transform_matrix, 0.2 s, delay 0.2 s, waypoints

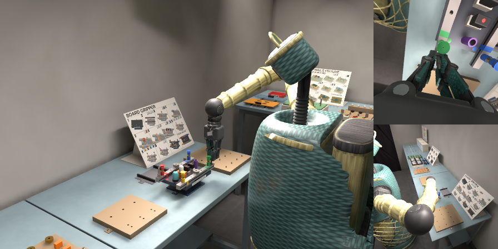R 492 -220 100, -1 0 -100, 100 -3 -1, 11. Base. Camera -265 1153 783, 52 -79 -32, -83 -55 0
matrix: 0.034 0.999 -0.007 0.492 0.999 -0.034 0.003 -0.220 0.003 -0.007 -1.000 0.100; gripper: 0.011
base: 0.000 0.000 0.000

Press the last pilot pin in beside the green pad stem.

matrix: 0.042 0.999 -0.005 0.493 0.999 -0.042 0.007 -0.219 0.007 -0.005 -1.000 0.100; gripper: 0.000
base: 0.001 0.000 0.000
